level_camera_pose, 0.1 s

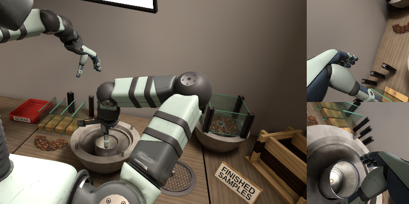R -116 513 651, 3 100 0, -15 1 99, 81, tips 13 -18 99, 18 97 99, 3 98 101, -11 98 97. L -216 328 808, -1 100 1, -59 0 -81, 81, tips 13 10 103, 18 -89 104, 3 -89 105, -11 -90 102. Base. Camera 1490, 5 47 88, 99 -11 0
R471628413503600500485501599081t500500500i500500500m500500500r500500500 L446582452499600501441500419081t500500500i500500500m500500500r500500500 B500500500

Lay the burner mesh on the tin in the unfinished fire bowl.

R471625413503600500484501599081t501499500
